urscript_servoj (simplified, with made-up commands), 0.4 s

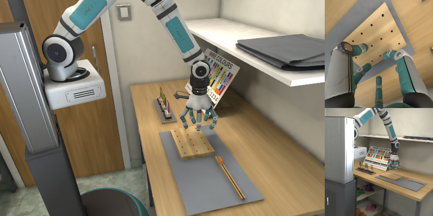R joints 29 41 108 2 30 -16, 504 -239 103, 1 1 -100, 97 -25 1, 94, tips 0 -54 147, 27 -8 147, 33 45 147, -32 45 146, -27 -9 147. Torso joints 774. Base. Camera 23 -912 630, 37 80 -48, 90 -44 -4
servoj([0.5034, 0.7116, 1.8915, 0.0306, 0.5289, -0.2721])
rq_move(104)
set_thumb([0.000, -0.054, 0.147])
set_index([0.027, -0.008, 0.147])
set_middle([0.033, 0.045, 0.147])
set_ring([-0.032, 0.045, 0.146])
set_little([-0.027, -0.009, 0.147])
set_torso([0.774])
set_base([0.000, 0.000, 0.0000])

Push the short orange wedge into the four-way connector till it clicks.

servoj([0.6582, 0.8446, 1.6658, 0.0076, 0.6274, -0.4067])
set_thumb([0.000, -0.053, 0.147])
set_middle([0.032, 0.045, 0.147])
set_ring([-0.032, 0.045, 0.147])
set_little([-0.028, -0.008, 0.147])
